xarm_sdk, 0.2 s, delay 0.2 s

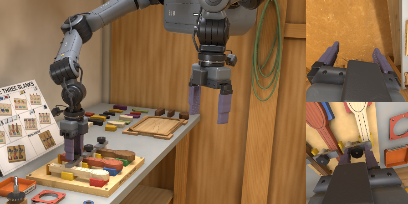R 440 -123 957, 0 0 -100, 87 49 0, 41. L 317 378 1194, 0 0 -100, 0 -100 0, 94. Base. Camera 1069 1159 1456, -58 -78 -22, -81 59 4
right.set_servo_cartesian([439.9, -123.1, 956.8, 180.0, -0.1, 119.1])
right.set_gripper_position(366)
left.set_servo_cartesian([317.2, 378.1, 1193.8, -180.0, 0.0, 0.0])
left.set_gripper_position(850)
base.move(0.0, 0.0, 0.0)

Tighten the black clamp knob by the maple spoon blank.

right.set_servo_cartesian([439.6, -123.5, 956.8, 180.0, 0.0, 167.8])
left.set_servo_cartesian([317.1, 378.0, 1193.9, -180.0, 0.0, 0.0])
base.move(0.0, -0.1, 0.0)
